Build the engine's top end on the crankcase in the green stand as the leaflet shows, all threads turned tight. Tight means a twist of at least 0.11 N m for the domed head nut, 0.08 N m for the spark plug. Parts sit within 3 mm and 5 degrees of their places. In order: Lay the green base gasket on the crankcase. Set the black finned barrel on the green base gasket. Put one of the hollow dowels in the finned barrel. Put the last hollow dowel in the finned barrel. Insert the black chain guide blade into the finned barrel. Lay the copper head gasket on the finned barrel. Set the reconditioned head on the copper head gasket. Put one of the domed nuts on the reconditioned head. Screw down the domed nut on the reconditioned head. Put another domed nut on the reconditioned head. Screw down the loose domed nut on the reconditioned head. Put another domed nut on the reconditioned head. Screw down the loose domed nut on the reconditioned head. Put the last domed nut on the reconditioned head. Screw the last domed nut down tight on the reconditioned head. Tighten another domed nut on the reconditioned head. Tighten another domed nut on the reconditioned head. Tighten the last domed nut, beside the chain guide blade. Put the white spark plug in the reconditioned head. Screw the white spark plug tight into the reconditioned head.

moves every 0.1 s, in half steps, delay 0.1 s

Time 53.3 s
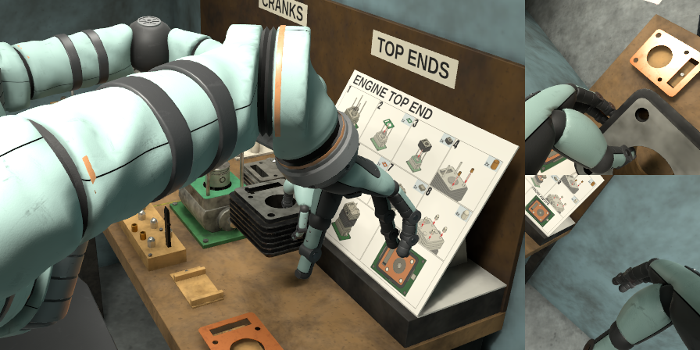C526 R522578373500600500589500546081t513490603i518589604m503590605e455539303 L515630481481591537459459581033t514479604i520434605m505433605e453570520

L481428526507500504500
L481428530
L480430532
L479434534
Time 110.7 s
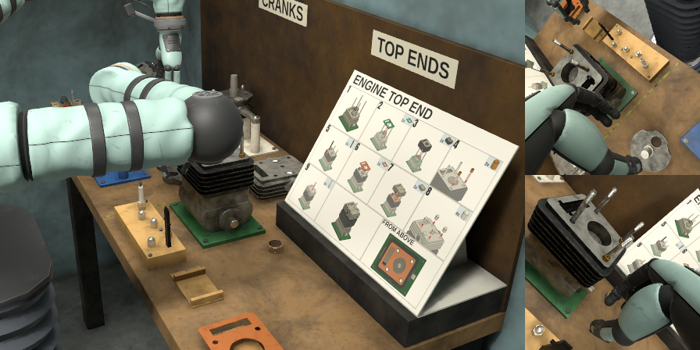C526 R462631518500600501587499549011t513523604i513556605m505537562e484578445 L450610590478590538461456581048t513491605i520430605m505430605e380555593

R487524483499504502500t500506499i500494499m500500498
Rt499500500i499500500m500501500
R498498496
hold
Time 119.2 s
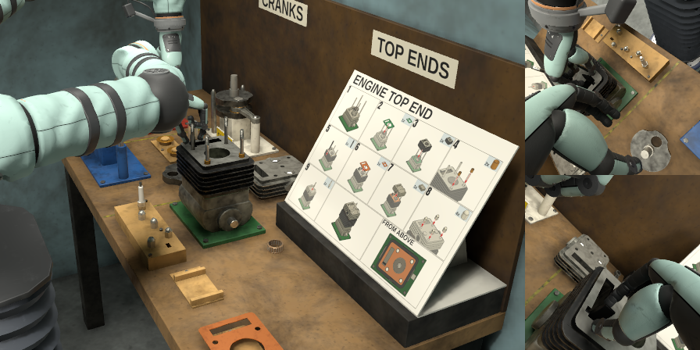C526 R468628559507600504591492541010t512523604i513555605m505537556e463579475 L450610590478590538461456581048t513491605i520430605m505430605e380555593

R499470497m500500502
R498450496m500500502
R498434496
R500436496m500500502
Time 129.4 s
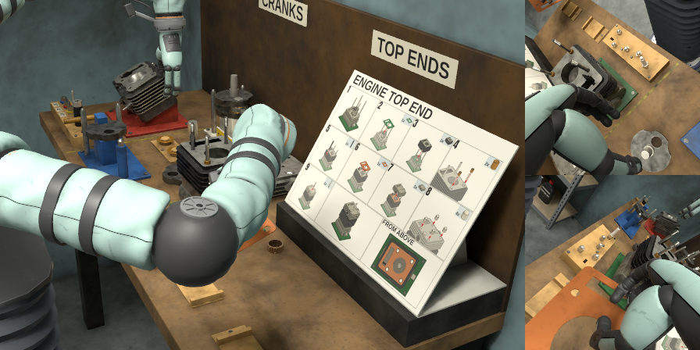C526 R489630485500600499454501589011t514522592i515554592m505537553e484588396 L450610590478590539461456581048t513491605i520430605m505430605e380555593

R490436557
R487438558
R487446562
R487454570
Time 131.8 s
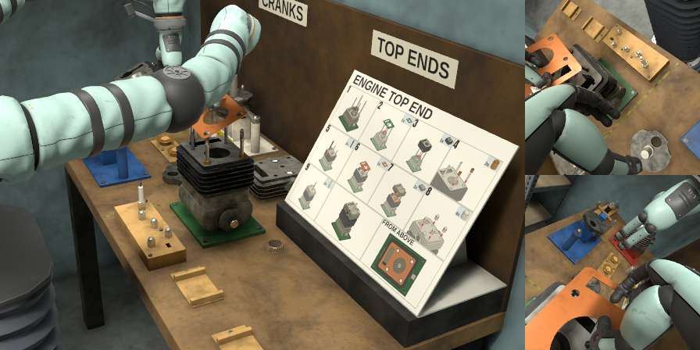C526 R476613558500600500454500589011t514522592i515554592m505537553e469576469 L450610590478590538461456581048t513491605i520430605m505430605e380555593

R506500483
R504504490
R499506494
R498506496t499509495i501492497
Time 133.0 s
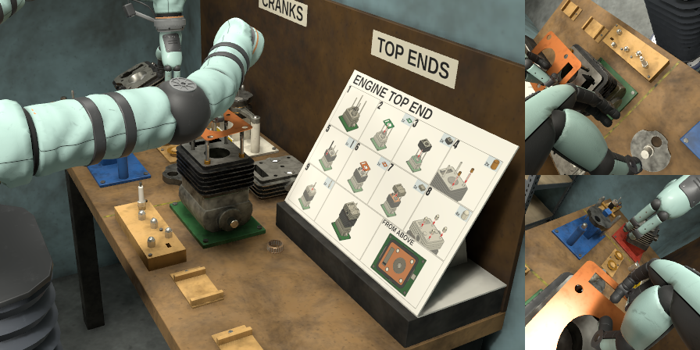C526 R478618556500600500454500589011t513523591i514554592m505537553e471580466 L450610590478590538461456581048t513491605i520430605m505430605e380555593

hold
hold
hold
R498496492
hold
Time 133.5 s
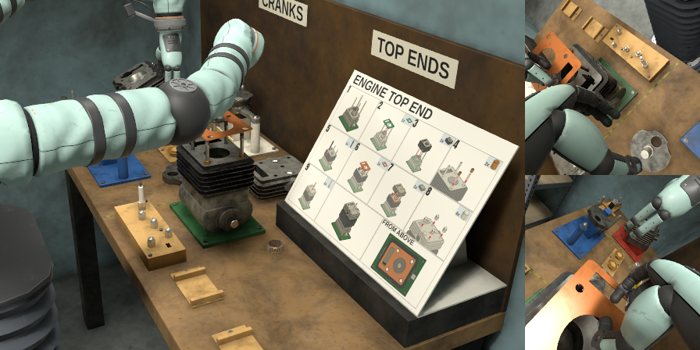C526 R478618556500600500454500589011t513523591i514554592m505537553e472580466 L450610590478590538461456581048t513491605i520430605m505430605e380555593

hold
hold
R496496500
R495496504
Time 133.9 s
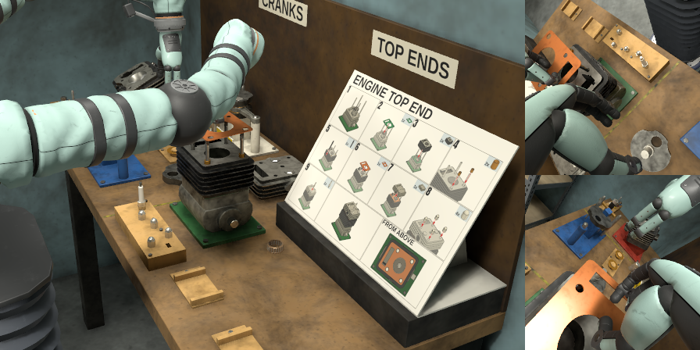C526 R478618556500600500454500589011t513523591i514554592m505537553e472580466 L450610590478590538461456581048t513491605i520430605m505430605e380555593

R494496506
R493496503500502500500
R493496503
R493496503t501508496
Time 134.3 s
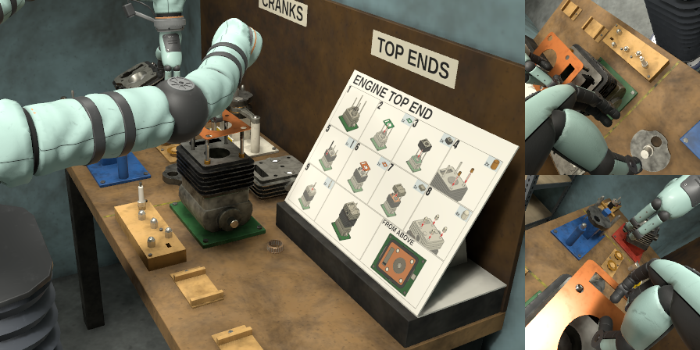C526 R477618557500600500454500589011t513523591i514554592m505537553e471580467 L450610590478590538461456581048t513491605i520430605m505430605e380555593

hold
hold
hold
R499502497500502500500
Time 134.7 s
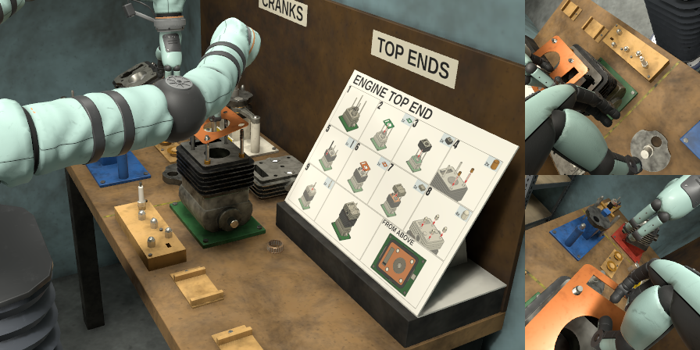C526 R476618558500600500454500589011t514523591i514554592m505537553e470580468 L450610590478590538461456581048t513491605i520430605m505430605e380555593

R499508497499502502500
R498508496501502503500
R498508496501502503500e498500503
hold
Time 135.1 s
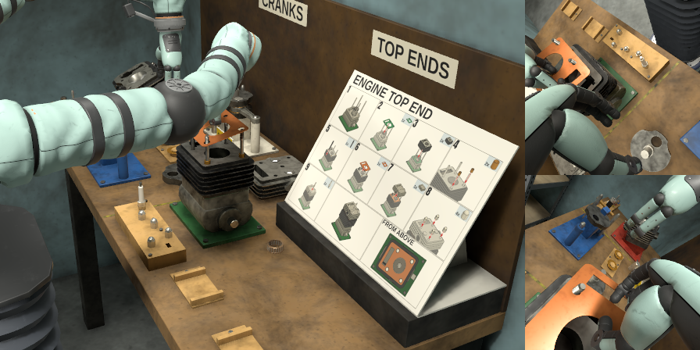C526 R476620558499600500456500590011t514523591i514554592m505537553e470581469 L450610590478590538461456581048t513491605i520430605m505430605e380555593

hold
hold
R500494496497500505500i502491495
R502494497494500510500
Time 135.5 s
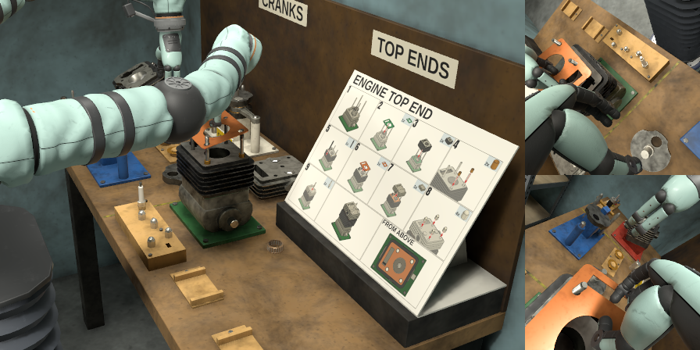C526 R476621558498600499456500590011t514523591i514554592m505537553e470580468 L450610590478590538461456581048t513491605i520430605m505430605e380555593

R501492498493498512500
R500494496494498510500
R499494494496500507500
hold
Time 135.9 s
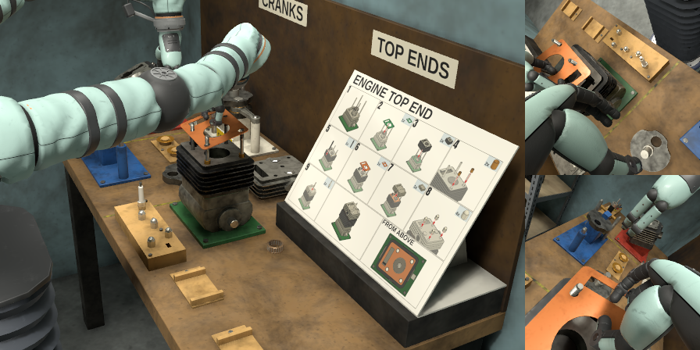C526 R476620558489599494455501589011t515522591i515554592m505537553e464579475 L450610590479590538461456581048t513491605i520430605m505430605e380555593

R499496494
hold
hold
R497494493
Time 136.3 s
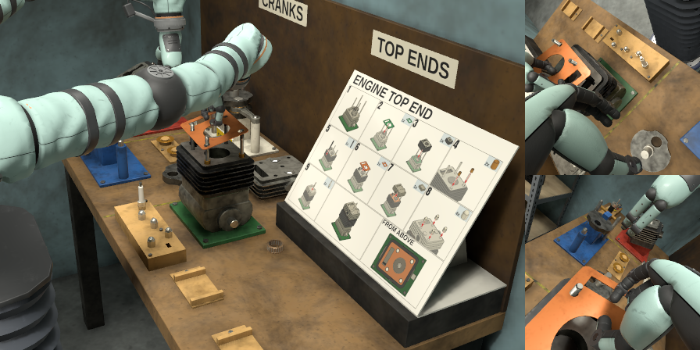C526 R476620558489599493455501589011t515522591i515554592m505537553e462578476 L450610590479590538461456581048t513491605i520430605m505430605e380555593

R495492492
R497488493
R497486493
R496486495
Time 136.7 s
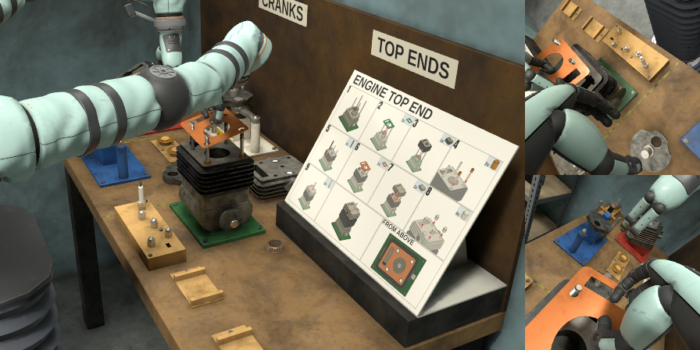C526 R476619558489599493455501589011t514522591i515554592m505537553e463578475 L450610590478590538461456581048t513491605i520430605m505430605e380555593

R497488493
R497492493
hold
hold
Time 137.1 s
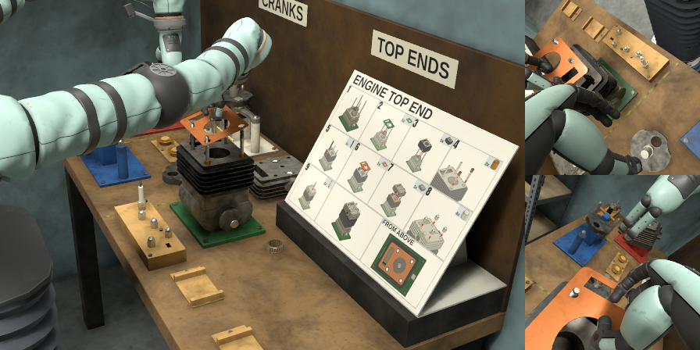C526 R476618558489599493455501589011t514522591i515554592m505537553e464577475 L450610590478590538461456581048t513491605i520430605m505430605e380555593

hold
hold
hold
R495496492
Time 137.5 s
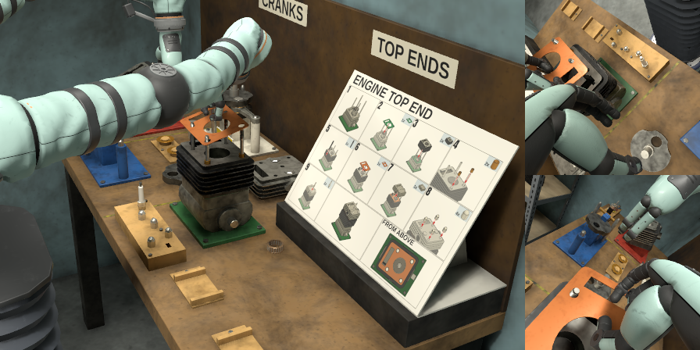C526 R476618558489599493455501589011t514522591i515554592m505537553e463577475 L450610590478590538461456581048t513491605i520430605m505430605e380555593

hold
hold
hold
R499496494
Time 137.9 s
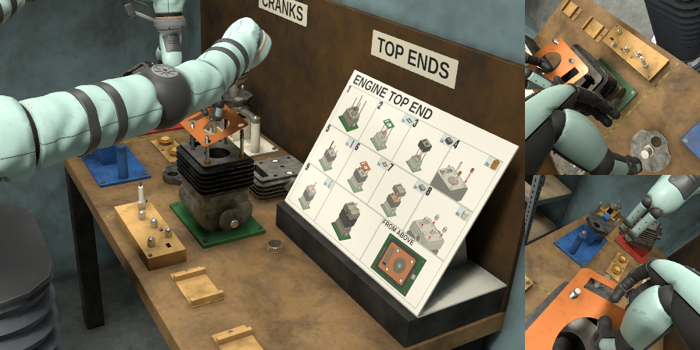C526 R476618558489599493455501589011t514523591i515554592m505537553e464577475 L450610590478590538461456581048t513491605i520430605m505430605e380555593

R500498496
R500500496
R499502494
R499504494
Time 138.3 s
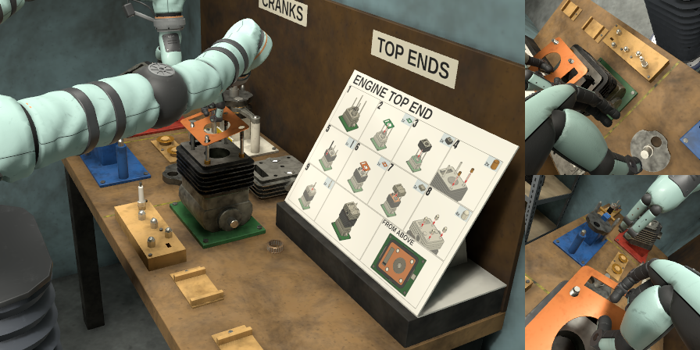C526 R477619558489599493455501589011t514522591i515554592m505537553e463577476 L450610590479590538461456581048t513491605i520430605m505430605e380555593

R498504496
hold
R497496493
hold
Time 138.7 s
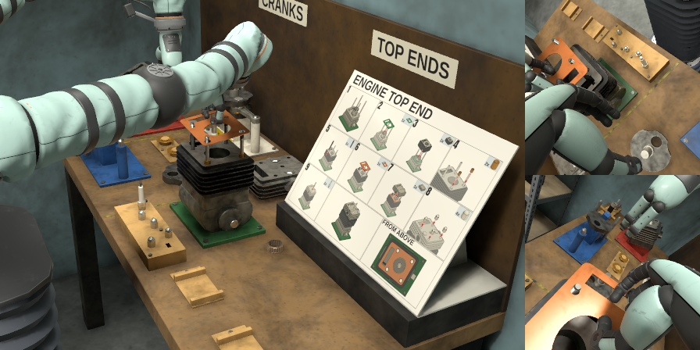C526 R477620559489599493455501589011t514522591i515554592m505537553e462578476 L450610590478590538461456581048t513491605i520430605m505430605e380555593

hold
R499498494
R499502494
R499502494
R499502494
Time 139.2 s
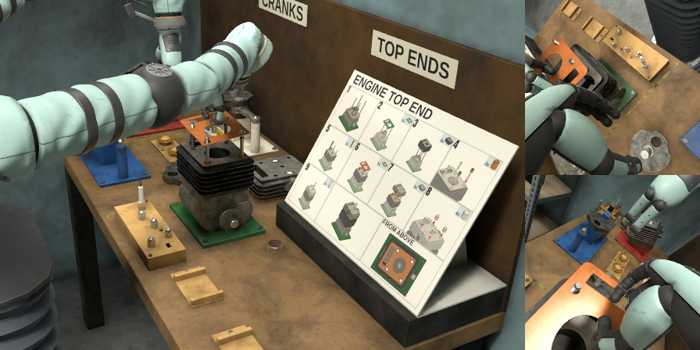C526 R477620559489599493455501589011t514522591i515554592m505537553e462578477 L450610590479590538461456581048t513491605i520430605m505430605e380555593

hold
hold
hold
R497502493503498495500
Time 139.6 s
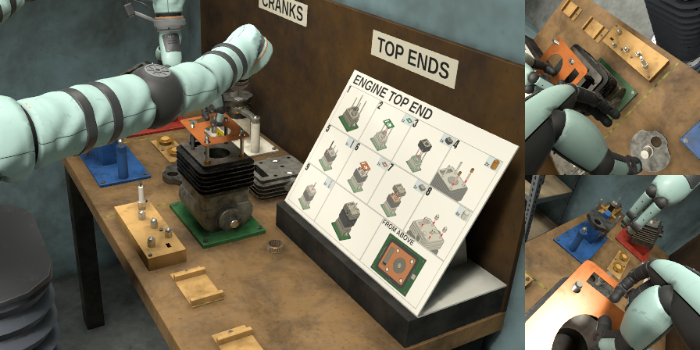C526 R477621559489599493455501589011t515522591i515554592m505537553e461578477 L450610590479590538461456581048t513491605i520430605m505430605e380555593

R495510492505498489500
R495514492504498490500
R494514494504498493500
R494518494503500495500
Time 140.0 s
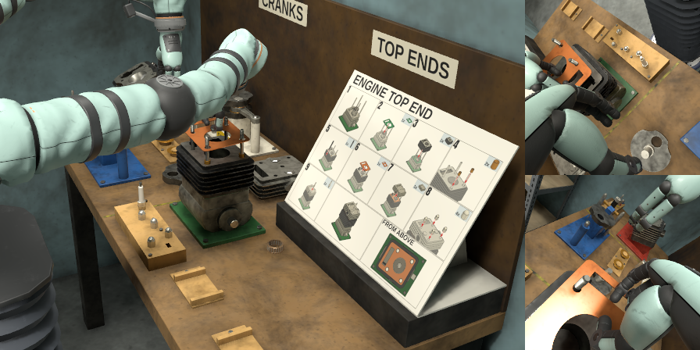C526 R477624559495600496454501589011t514522591i515554592m505537553e466581473 L450610590478590538461456581048t513491605i520430605m505430605e380556593

R494520494
R497520493
R497516493
R496508495
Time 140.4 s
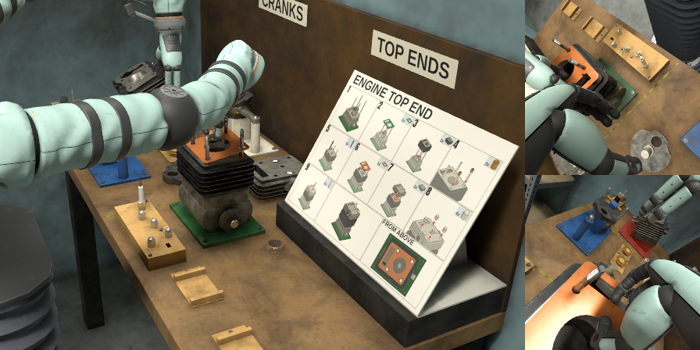C526 R476629558497600497454501589011t514523591i515554592m505537553e467584471 L450610590478590538461456581048t513491605i520430605m505430605e380555593

hold
hold
hold
hold
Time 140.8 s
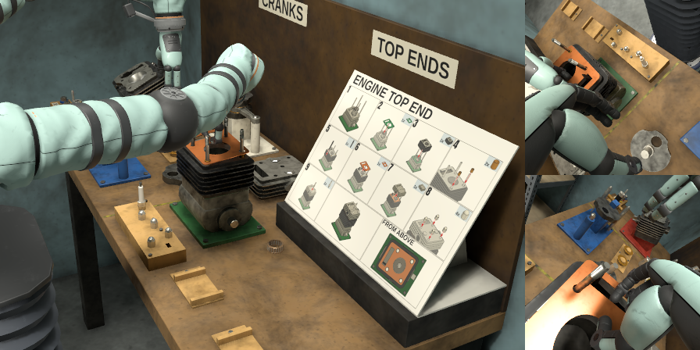C526 R476630558497600497454501589011t514523591i515554592m505537553e467585471 L450610590478590538461456581048t513491605i520430605m505430605e380555593

hold
hold
hold
hold
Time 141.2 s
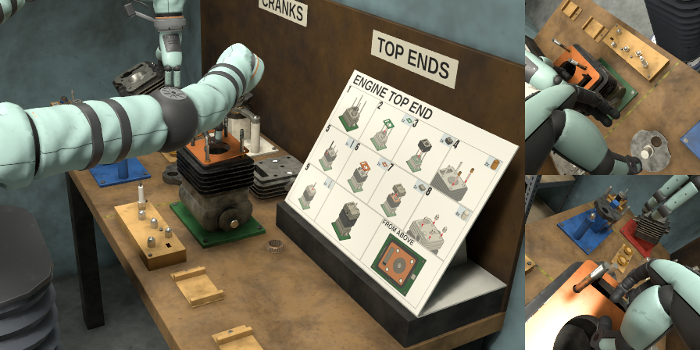C526 R476630558497600497454501589011t514523591i515554592m505537553e467585471 L450610590478590538461456581048t513491605i520430605m505430605e380555593

R499498494
R498500496
R498500496
R499500494
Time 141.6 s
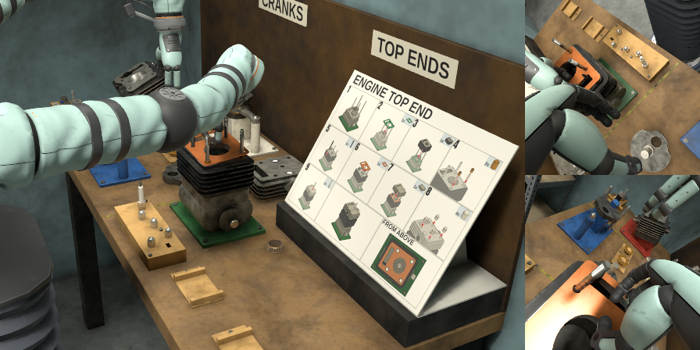C526 R476631559497600497454501589011t514523591i515554592m505537553e466585471 L450610590478590538461456581048t513491605i520430605m505430605e380555593

R499500494
R498500496
hold
R496498495
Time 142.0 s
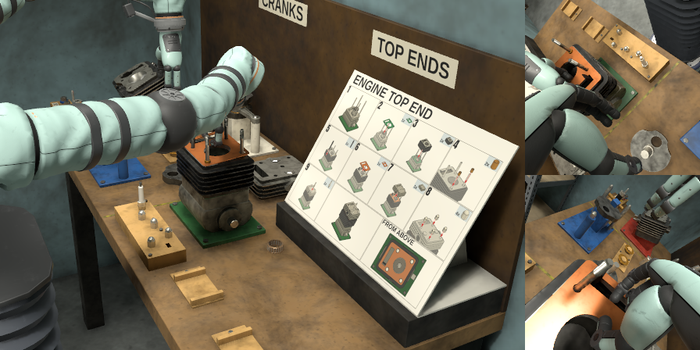C526 R476632559497600497454501589011t514523591i515554592m505537553e466585472 L450610590478590538461456581048t513491605i520430605m505430605e380555593

hold
R497498493
hold
R498498496
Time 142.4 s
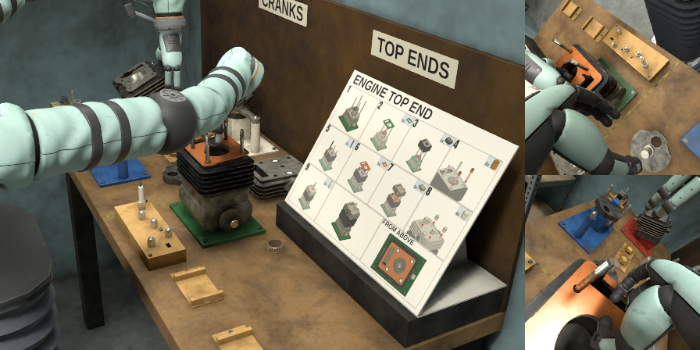C526 R476632558497600497454501589011t514523591i515555592m505537553e466586471 L450610590478590538461456581048t513491605i520430605m505430605e380555593

R498498496
hold
hold
R499498494
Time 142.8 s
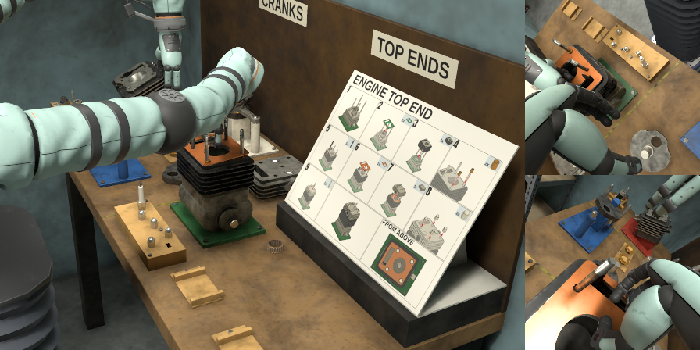C526 R476632558497600497454501589011t514523591i515555592m505537553e466586472 L450610590479590538461456581048t513491605i520430605m505430605e380555593

R499500494500502500500
R500498496
R500498496501502498500
hold
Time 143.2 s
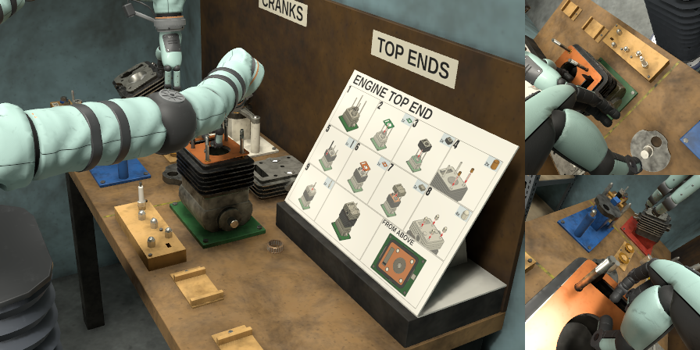C526 R477632558497600497455502589011t514523590i515555592m505537553e466586472 L450610590478590538461456581048t513491605i520430605m505430605e380555593

R498498496502502501500
R500498496t501507497
hold
R499498494
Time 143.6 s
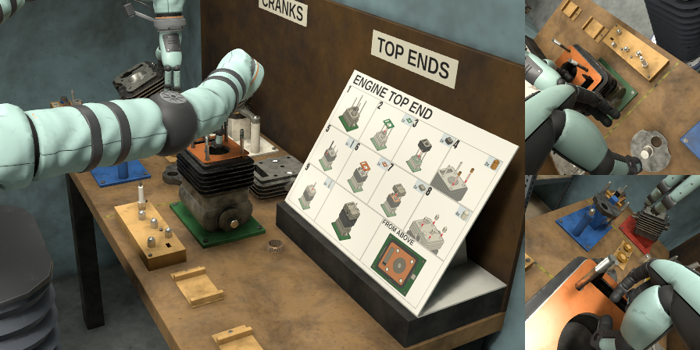C526 R477633558497600497456501590011t514523590i515555592m505537553e467586471 L450610590479590538461456581048t513491605i520430605m505430605e380555593

R496498495500498500500
hold
hold
R495496497502498501500
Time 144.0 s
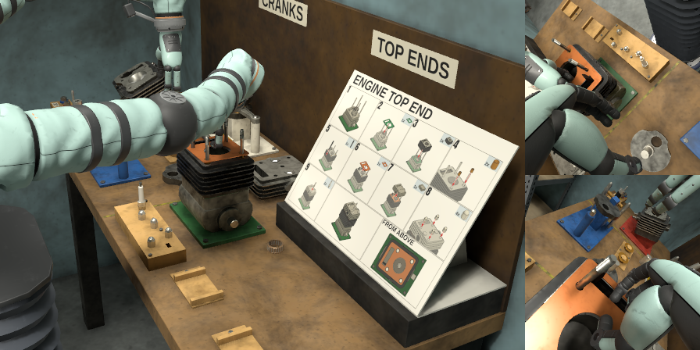C526 R477633558497600497455501590011t514523590i515555592m505537553e466586471 L450610590478590538461456581048t513491605i520430605m505430605e380555593

R495494497503498502500
R497492493
R498494492503500499500
R497496493503500499500
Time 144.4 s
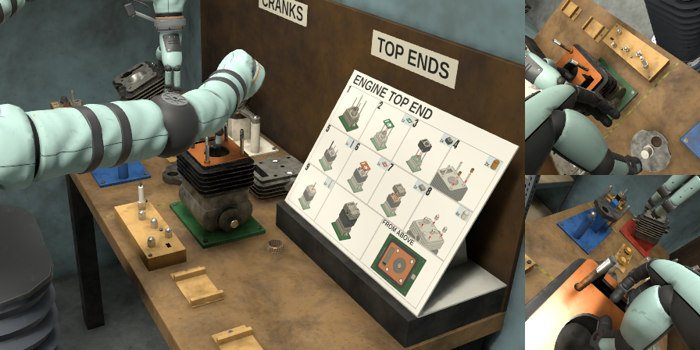C526 R476632558496600498455500589011t514523591i515555592m505537553e467587471 L450610590478590538461456581048t513491605i520430605m505430605e380555593

R495496497
hold
R494494498
R495496497
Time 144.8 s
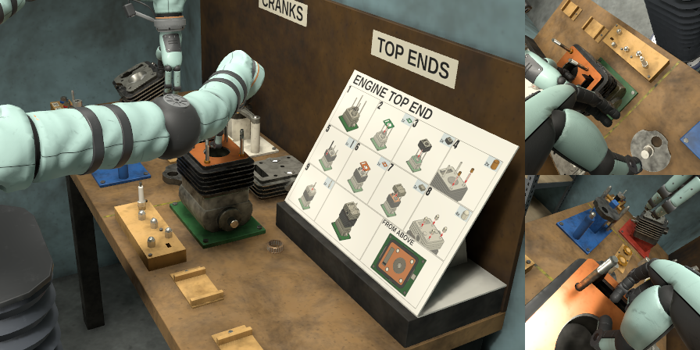C526 R476632558496600499455499589011t514523591i515555592m505537553e467587470 L450610590478590538461456581048t513491605i520430605m505430605e380555593

R496496495
R497496493
hold
hold
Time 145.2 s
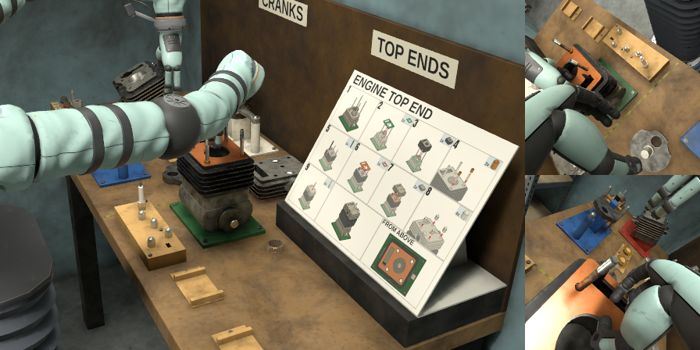C526 R476632558496600499455499589011t514523591i515554592m505537553e468587470 L450610590478590538461456581048t513491605i520430605m505430605e380555593

R496496495
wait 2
R495498497498500499500
R495498497496500500500t501505498i501493497
Rt500502499i500497499
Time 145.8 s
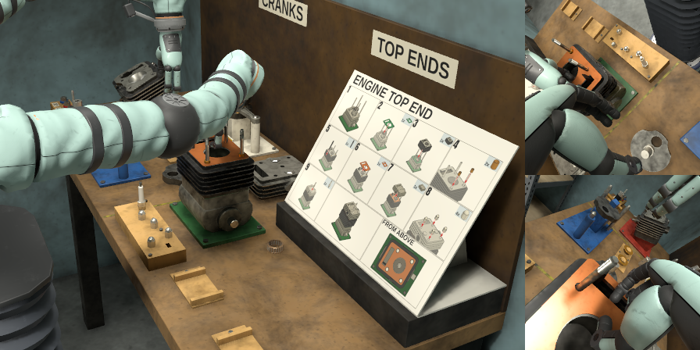C526 R476633558496600498455500589011t514523591i515554592m505537553e467587470 L450610590478590538461456581048t513491605i520430605m505430605e380555593

Rt500499500i500501500
Ri500502500
Rt500498500i500503500
Rt500496500i499506500m500499504
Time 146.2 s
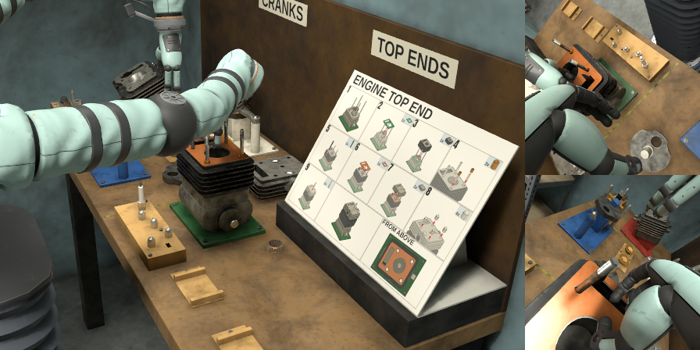C526 R476633559496600497455501589012t514522591i515556592m505537553e466586471 L450610590478590538461456581048t513491605i520430605m505430605e380555593

Ri499504500m500500505
Rm500500505
R499494494m500500505
R496480495m500500505
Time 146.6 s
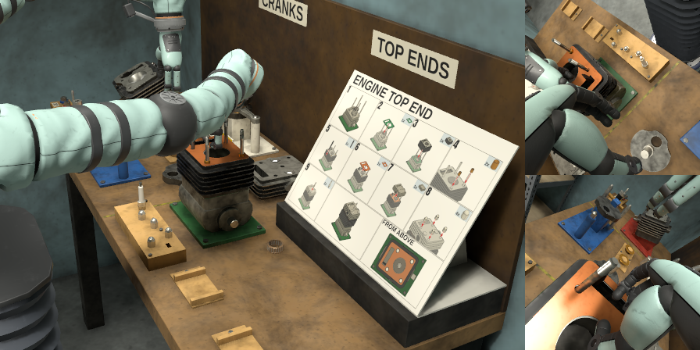C526 R476633559496600497455501589018t514518591i514560592m505537558e466586471 L450610590478590538461456581048t513491605i520430605m505430605e380555593

R496462495
R499442494
R499426494e502456504
R498422496
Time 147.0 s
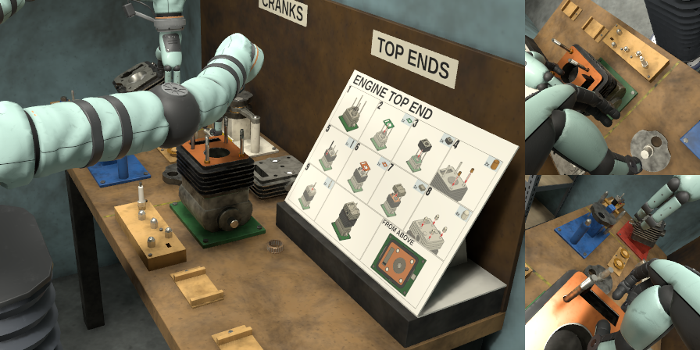C526 R476623558496600497455501589018t514518591i514560592m505537562e467583471 L450610590478590538461456581048t513491605i520430605m505430605e380555593

R498428496
R498444496
R499462494
R499480494
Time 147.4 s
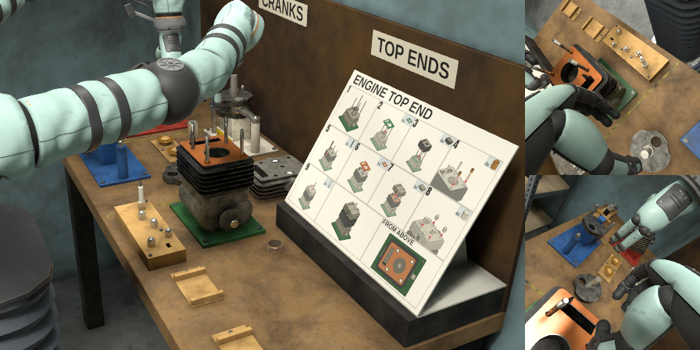C526 R476610559496600497455501589018t514518591i514560592m505537562e467574471 L450610590478590538461456581048t513491605i520430605m505430605e380555593

hold
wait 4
R498498496
hold
hold
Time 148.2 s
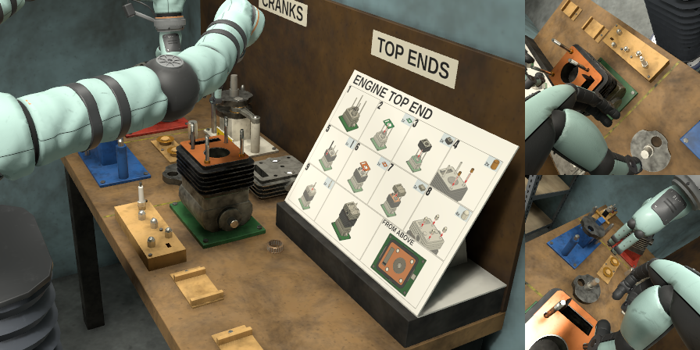C526 R476609559496600497455501589018t514518591i514560592m505537562e467573471 L450610590478590538461456581048t513491605i520430605m505430605e380555593

B501500500
B509496500
R500498496 B522489499
B534482498
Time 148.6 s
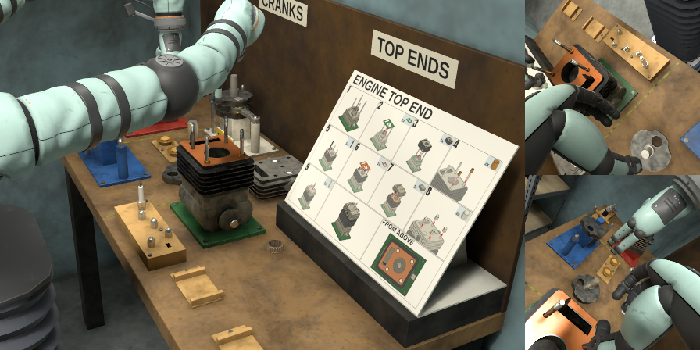C526 R476608559497600497455501589018t514518591i514560592m505537562e469573472 L451609590479590538460456581048t513491605i520430605m505430605e382555593

B542479498
B542479498
B535483498
B521490499
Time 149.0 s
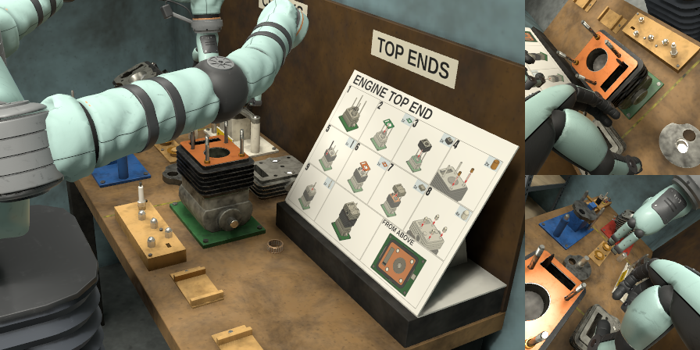C526 R499610558495600497455500589018t514518591i514560592m505537562e487573471 L473610589478590539461456581048t513491605i520430605m505430605e402556593

hold
hold
hold
hold
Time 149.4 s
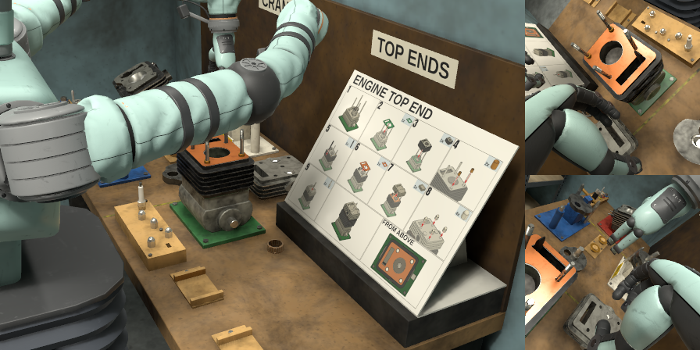C526 R503608558496600497455501589018t514518591i514560592m505537562e494573471 L477609589479590539461456581048t513491605i520430605m505430605e406555593

hold
hold
hold
hold
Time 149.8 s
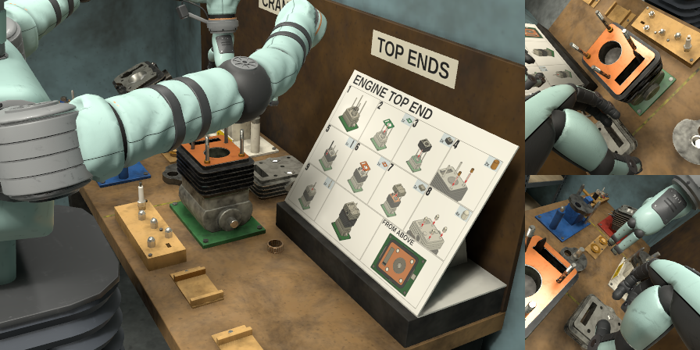C526 R504609558496600497455501589018t514518591i514560592m505537562e493573471 L478610590478590538461456581048t513491605i520430605m505430605e408556593

hold
hold
Ri500501500
Rt500497505i500505506m499500507
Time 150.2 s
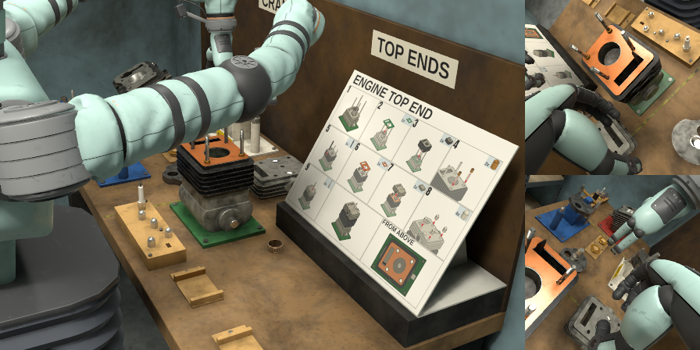C526 R503609558496600497455501589018t514518591i514560592m505537562e493573471 L477609589479590539461456581048t513491605i520430605m505430605e407555593

Rt500488512i501516512m499505523
Rt500478512i504523511m499526538
Rt501477507i504521505m501545534
Rt499483501i504511501m502543519
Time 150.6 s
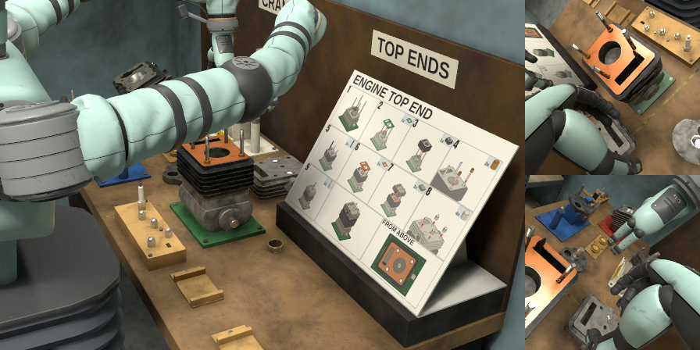C526 R503609558496600497455501589041t514507602i515577604m504542586e493573471 L477610590479590539461456581048t513491605i520430605m505430605e407555593

Ri503504500m500530504
Ri502501500m500515500
hold
hold
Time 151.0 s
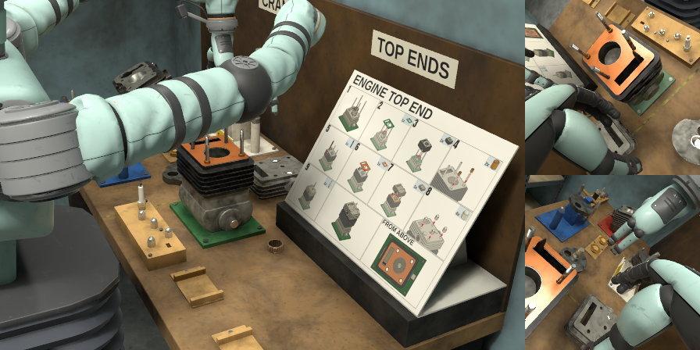C526 R503609558496600497455501589081t513490603i520589604m505587605e493573471 L477610590479590539461456581048t513491605i520430605m505430605e407555593

R493490477506500502500t500502501i500498501m500498500 L500498496500504500500
R487484456514500504500t500505502 L502500497500510500500
R485480438519500507500i500495501m500495500 L507502493500516500500t500495500i500502500m500503500
R482476427521498511500t500506501i500495501m500496500 L510506492500524500500t500498500m500502500
